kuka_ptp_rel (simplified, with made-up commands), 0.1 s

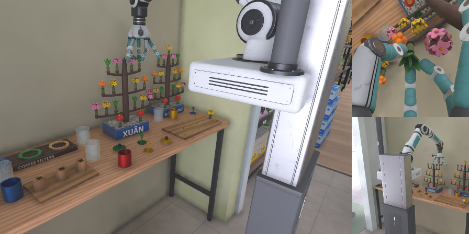R joints 9 37 83 0 59 -5, 668 -92 373, 0 0 -100, 100 -7 0, 27, tips 0 -21 146, 89 -29 145, 13 17 146, -13 18 146, -100 -32 140. Torso joints 848. Base. Camera -183 727 500, 56 -75 -34, -79 -61 5

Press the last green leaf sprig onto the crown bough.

PTP_REL {A1 0.07, A2 0.08, A3 0.12, A4 0.00, A5 -0.20, A6 -0.07}
GRIP(12.1)
